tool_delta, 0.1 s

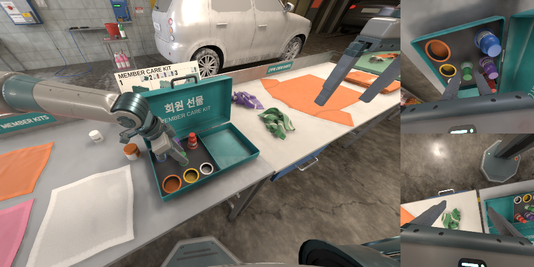R 393 189 325, 0 100 0, -99 0 -12, 128. L -71 429 308, 37 92 14, -37 0 93, 42. Base. Head -7 45. Camera 1350, 0 71 71, 100 0 0

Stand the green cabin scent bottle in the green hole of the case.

R500500500500500500500 L500500500500500500499 B500500500
